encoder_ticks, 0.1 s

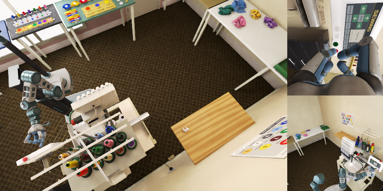R joints 92 30 -6 133 -33 -22 26, -58 -655 213, -4 -99 -15, -71 -8 70, 8, tips 0 -6 161, 21 0 124, 0 21 124, -21 0 124. Torso joints 591. Base. Camera 649 -993 1338, 15 35 -93, 93 -37 1
3100,2390,1975,3559,1678,1792,2345,8,0,-6,161,21,0,124,0,21,124,-21,0,124,591,0,0,2048

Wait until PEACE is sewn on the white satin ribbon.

3138,2405,1898,3627,1626,1819,2323,2,0,0,158,21,0,124,0,21,124,-21,0,124,591,0,0,2048
